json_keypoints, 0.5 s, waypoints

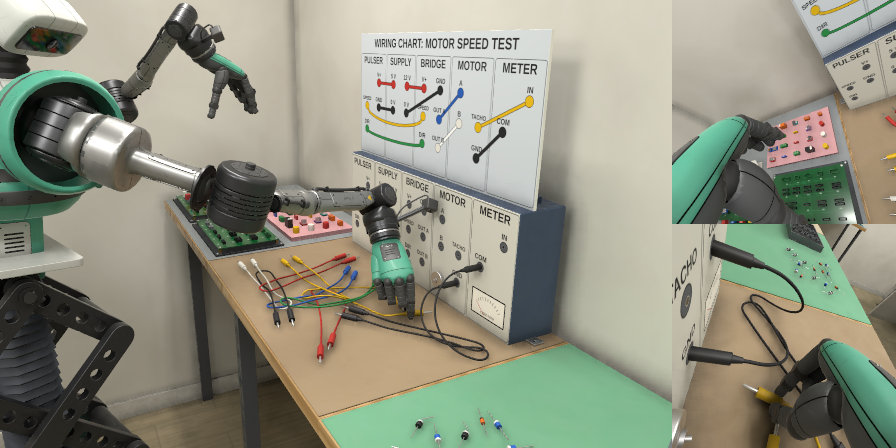R 501 -553 16, 14 -13 -98, -68 -74 0, 0, tips 15 36 124, 16 57 126, 7 45 63, -10 42 56, -22 42 51. L 489 -39 353, 0 0 -100, -100 0 0, 96, tips 15 12 123, 21 -106 124, 4 -106 125, -13 -107 122, -28 -104 102. Base. Camera -293 -1152 510, 67 67 -31, 70 -71 -1
{"right": {"points": [483.9, -537.8, 133.8, 508.0, -545.4, 16.0, 494.2, -560.4, 15.9], "thumb": [15.1, 35.6, 124.1], "index": [16.4, 57.1, 126.2], "middle": [6.6, 44.9, 63.2], "ring": [-9.9, 42.1, 56.1], "little": [-21.9, 41.8, 51.1]}, "left": {"points": [488.7, -38.8, 473.0, 431.0, -39.2, 352.9, 547.0, -39.2, 353.1], "thumb": [15.1, 12.0, 123.1], "index": [21.1, -105.7, 124.2], "middle": [4.0, -106.2, 125.3], "ring": [-12.5, -106.9, 121.6], "little": [-28.1, -104.4, 102.2]}, "base": [0.0, 0.0, 0.000]}

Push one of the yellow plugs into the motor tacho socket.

{"right": {"points": [479.8, -543.0, 162.5, 505.7, -547.3, 45.0, 492.5, -562.4, 44.3], "thumb": [16.1, 39.6, 123.1], "index": [16.4, 52.1, 124.2], "middle": [6.6, 43.9, 66.3], "ring": [-9.8, 41.3, 59.7], "little": [-20.9, 40.8, 53.1]}, "left": {"points": [488.3, -38.7, 473.2, 430.6, -39.1, 353.1, 546.6, -39.1, 353.3]}, "base": [0.1, 0.0, 0.000]}
